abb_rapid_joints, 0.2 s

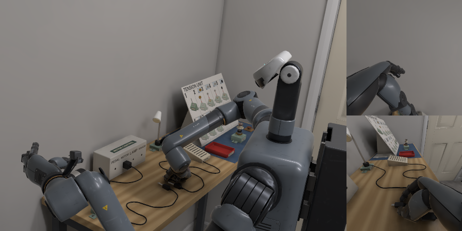R joints 57 79 -80 114 -136 94 10, 471 -373 13, 58 -20 -79, -48 -87 -14, 5, tips 18 31 123, 25 60 125, 6 44 75, -13 40 66. L joints 18 23 30 123 76 -76 56, 561 271 358, 21 -97 -14, -98 -20 -7, 96, tips 17 13 122, 29 -106 124, 6 -107 125, -18 -107 121. Torso joints 656. Base. Camera -39 1118 866, 31 -88 -35, -93 -36 9
T_ROB_R: MoveAbsJ [56.9,79.0,-79.8,114.4,-135.6,94.4,10.4], vmax, fine, tool0;
T_ROB_R: g_MoveTo 4.6;
T_ROB_R: Set_thumb [17.8,31.0,123.1];
T_ROB_R: Set_index [24.7,60.3,124.6];
T_ROB_R: Set_middle [5.6,43.9,74.6];
T_ROB_R: Set_ring [-13.1,40.1,66.0];
T_ROB_L: MoveAbsJ [18.5,22.6,29.9,123.0,76.4,-75.8,56.2], vmax, fine, tool0;
T_ROB_L: g_MoveTo 96.0;
T_ROB_L: Set_thumb [16.8,12.6,122.0];
T_ROB_L: Set_index [29.1,-105.9,123.5];
T_ROB_L: Set_middle [5.6,-106.9,124.6];
T_ROB_L: Set_ring [-18.0,-107.0,121.0];
Set_torso [656.3];
Set_base [0.0,0.0,0.0];

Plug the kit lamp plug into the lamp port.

T_ROB_R: MoveAbsJ [57.0,78.8,-79.8,114.1,-135.5,94.4,10.2], vmax, fine, tool0;
T_ROB_R: g_MoveTo 0.0;
T_ROB_R: Set_thumb [17.8,41.0,121.1];
T_ROB_R: Set_index [23.7,51.3,121.6];
T_ROB_R: Set_middle [5.6,43.9,71.1];
T_ROB_R: Set_ring [-13.1,40.1,63.0];
Set_base [-0.1,0.0,0.0];
